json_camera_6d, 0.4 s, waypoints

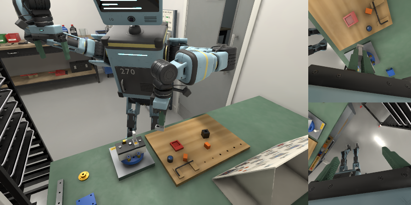R -427 -201 692, 0 85 53, -98 -10 17, 110. L 32 74 641, 0 85 53, -25 51 -82, 9. Base. Camera 603, 0 -85 -53
{"right": {"position": [-0.427, -0.201, 0.692], "rotation": [-0.192, 0.517, -0.834, -0.981, -0.097, 0.165], "gripper": 0.110}, "left": {"position": [0.032, 0.074, 0.641], "rotation": [0.968, 0.132, -0.212, -0.250, 0.509, -0.824], "gripper": 0.009}, "base": [0.000, 0.000, 0.000]}

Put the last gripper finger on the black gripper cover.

{"right": {"position": [-0.427, -0.201, 0.692], "rotation": [-0.192, 0.517, -0.834, -0.981, -0.097, 0.165], "gripper": 0.110}, "left": {"position": [-0.039, 0.071, 0.610], "rotation": [0.779, 0.329, -0.534, -0.627, 0.404, -0.666], "gripper": 0.000}, "base": [0.000, 0.000, 0.000]}
